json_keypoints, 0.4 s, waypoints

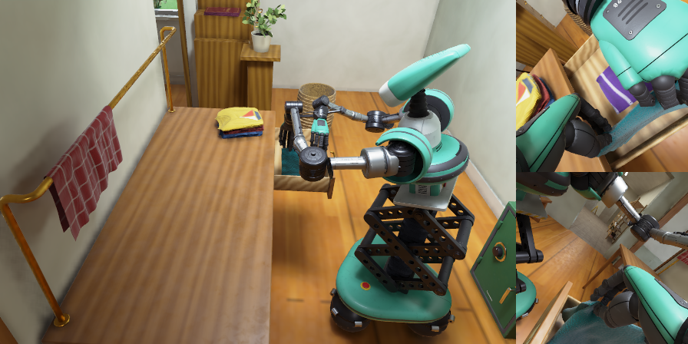R 437 38 851, -15 27 -95, -45 84 31, 0, tips 14 37 124, 28 51 125, 4 54 127, -13 48 123, -27 49 109. L 563 101 851, -9 31 -95, -45 84 31, 1, tips 16 -35 124, 23 -50 126, 6 -50 126, -12 -47 122, -28 -49 109. Base. Camera -64 1365 1737, 43 -68 -59, -84 -55 2
{"right": {"points": [454.5, 5.4, 965.3, 441.4, 29.3, 848.0, 432.3, 46.2, 854.2], "thumb": [14.2, 37.3, 124.2], "index": [27.9, 50.6, 125.4], "middle": [4.0, 54.4, 127.4], "ring": [-12.8, 48.2, 122.6], "little": [-27.4, 49.4, 109.3]}, "left": {"points": [573.8, 63.8, 964.6, 558.0, 109.1, 854.2, 567.3, 92.0, 847.7], "thumb": [15.7, -34.5, 124.4], "index": [22.6, -50.1, 125.6], "middle": [5.5, -50.1, 126.0], "ring": [-12.3, -46.6, 122.0], "little": [-27.9, -49.4, 109.2]}, "base": [0.0, 0.0, 0.000]}

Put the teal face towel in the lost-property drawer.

{"right": {"points": [462.6, -9.9, 924.0, 442.4, 26.7, 811.1, 433.8, 42.7, 819.6], "thumb": [18.1, 66.8, 111.1], "index": [19.7, 36.3, 118.4], "middle": [4.9, 40.8, 120.4], "ring": [-12.3, 47.5, 121.4]}, "left": {"points": [581.8, 49.3, 924.5, 560.3, 106.0, 820.5, 568.9, 90.1, 811.9], "thumb": [19.1, -65.1, 110.4], "index": [18.7, -31.8, 116.8], "middle": [4.8, -40.8, 120.5], "ring": [-12.3, -46.5, 122.0], "little": [-27.8, -49.4, 109.2]}, "base": [0.0, -0.1, 0.000]}
